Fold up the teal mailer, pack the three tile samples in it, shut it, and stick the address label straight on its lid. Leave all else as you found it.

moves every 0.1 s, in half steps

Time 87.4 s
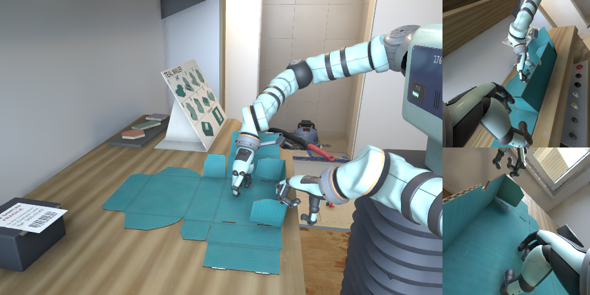C520 R512605439499600499453499412026t513513590i513566591m505536562e561540518 L533591392477595521569531434025t513487591i513434591m505464563e587549299

Rt505500501i499507502 L498520499
hold
hold
L476498495
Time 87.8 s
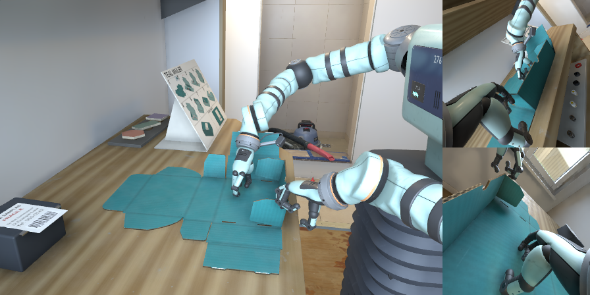C520 R512605439499600499453499412026t513513590i513567591m505536562e561540518 L533592391477595521569531434025t513487591i513434591m505464563e588550299

Ri498506503 L458500493501502498500
L461500498501508498500
L474498505500516500500
R503520500501502498500 L480498507500520500500
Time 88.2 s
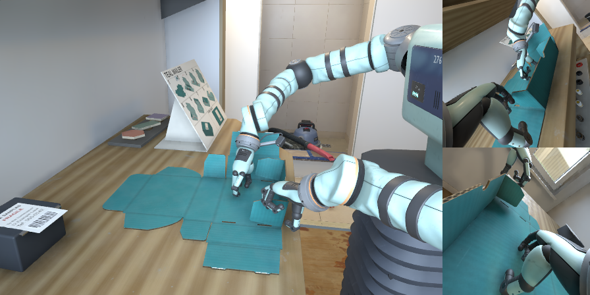C520 R512605439499600499453499412026t513513590i513566591m505536562e561540518 L525593392479595523563531429025t513487591i513434591m505464563e582546300

L480498510500520500500
L478500516500526500500
L476498525500534500500
Ri498506503 L480498533500534497500
